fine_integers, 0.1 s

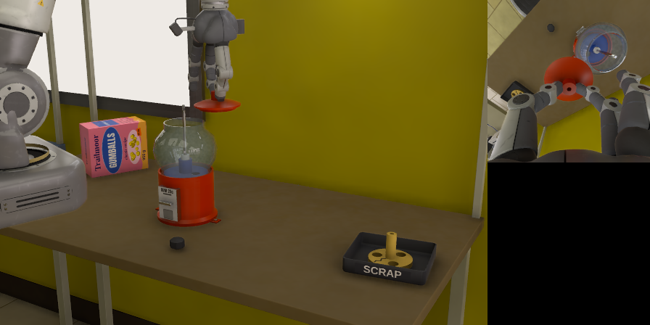R 558 94 327, 0 -1 -100, 31 95 -1, 19, tips 0 -22 175, 30 95 176, 0 21 177, -30 94 176. Camera -275 -1084 591, 58 76 -29, 79 -61 -1
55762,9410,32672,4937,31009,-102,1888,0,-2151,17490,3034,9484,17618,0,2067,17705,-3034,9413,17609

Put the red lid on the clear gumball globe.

55284,12323,34771,2565,31287,-100,418,0,-164,16704,3034,9453,17620,0,-859,16396,-3034,9422,17601
